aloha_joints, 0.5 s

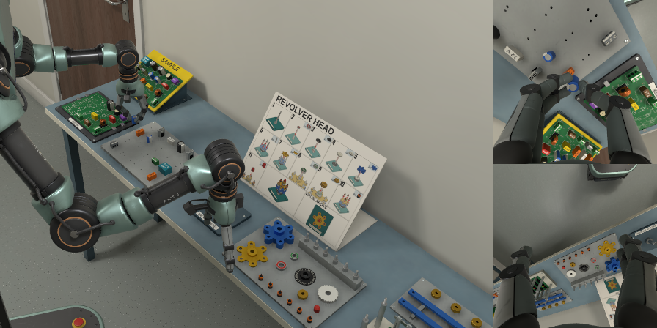R joints 21 21 93 22 -114 -89, 509 -358 244, 0 0 -100, 0 100 0, 126, tips 0 -75 146, 12 74 147, -12 74 147. L joints 1 26 86 27 -85 -21, 427 399 79, 3 -1 -100, -94 33 -3, 8, tips 0 13 145, 12 -12 147, -12 -13 146. Torso joints 926. Base. Camera 229 -1244 1245, 27 72 -64, 95 -30 6
[0.018, 0.452, 1.498, 0.464, -1.492, -0.370, 0.06, 0.000, 0.013, 0.145, 0.012, -0.012, 0.147, -0.012, -0.013, 0.146, 0.373, 0.368, 1.619, 0.377, -1.989, -1.551, 1.00, 0.000, -0.075, 0.146, 0.012, 0.074, 0.147, -0.012, 0.074, 0.147, 0.926, 0.000, 0.000, 0.000]

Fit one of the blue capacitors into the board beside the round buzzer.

[-0.172, 0.778, 1.408, 0.824, -1.272, -1.123, 0.00, 0.000, 0.005, 0.142, 0.012, -0.006, 0.144, -0.012, -0.006, 0.144, 0.375, 0.367, 1.616, 0.375, -1.988, -1.553, 1.00, 0.000, -0.075, 0.146, 0.012, 0.074, 0.147, -0.012, 0.074, 0.147, 0.926, 0.000, 0.000, 0.000]
